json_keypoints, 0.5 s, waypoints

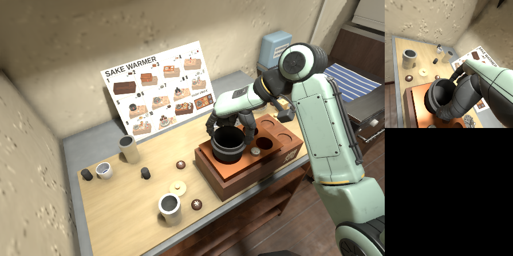R 273 -411 204, 2 0 -100, 90 -44 1, 56, tips 20 5 149, 19 105 150, 8 53 76, -14 52 67. Base. Camera 391 -29 651, -3 -69 -72, -99 11 -7
{"arm": {"points": [271.2, -410.9, 324.3, 239.1, -394.3, 203.8, 307.0, -427.4, 204.8], "thumb": [19.6, 4.6, 149.0], "index": [19.2, 105.2, 150.0], "middle": [7.9, 53.5, 75.9], "ring": [-14.3, 52.2, 67.1]}, "base": [0.0, 0.0, 0.000]}

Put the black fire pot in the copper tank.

{"arm": {"points": [272.8, -409.4, 314.5, 247.0, -397.9, 194.1, 301.2, -424.0, 195.0], "thumb": [21.5, 38.0, 146.1], "index": [22.4, 71.5, 146.0], "middle": [7.9, 53.5, 75.8], "ring": [-14.3, 52.3, 67.1]}}
